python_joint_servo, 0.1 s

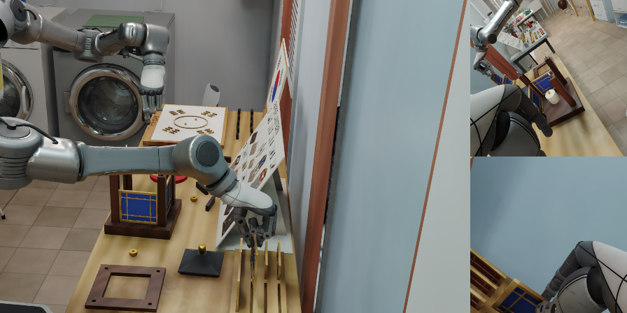R joints 61 51 -67 76 51 -46 44, 828 -308 160, 7 0 -100, 99 10 7, 0, tips 17 41 134, 18 57 136, 7 47 75, -11 44 66. L joints 23 62 -18 131 90 -77 -25, 481 249 202, 0 0 -100, -17 98 0, 17, tips 15 -27 134, 16 -75 136, 7 -46 80, -11 -44 71. Torso joints 761. Base. Camera 848 -1397 842, -6 91 -41, 100 9 4
right.servo_j([1.066, 0.888, -1.168, 1.335, 0.885, -0.809, 0.775])
right.gripper.move(0.000)
right.move_thumb(0.017, 0.041, 0.134)
right.move_index(0.018, 0.057, 0.136)
right.move_middle(0.007, 0.047, 0.075)
right.move_ring(-0.011, 0.044, 0.066)
left.servo_j([0.397, 1.081, -0.306, 2.286, 1.569, -1.340, -0.432])
left.gripper.move(0.017)
left.move_thumb(0.015, -0.027, 0.134)
left.move_index(0.016, -0.075, 0.136)
left.move_middle(0.007, -0.046, 0.080)
left.move_ring(-0.011, -0.044, 0.071)
torso.move(0.761)
base.move(0.000, 0.000, 0.000)

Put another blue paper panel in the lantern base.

right.servo_j([1.142, 0.953, -1.155, 1.388, 1.075, -0.835, 0.581])
right.move_thumb(0.018, 0.052, 0.130)
right.move_index(0.020, 0.046, 0.132)
right.move_middle(0.007, 0.047, 0.072)
right.move_ring(-0.011, 0.044, 0.063)
left.servo_j([0.398, 1.082, -0.305, 2.286, 1.570, -1.341, -0.432])
left.move_index(0.016, -0.075, 0.135)
left.move_middle(0.007, -0.047, 0.080)
left.move_ring(-0.011, -0.043, 0.070)
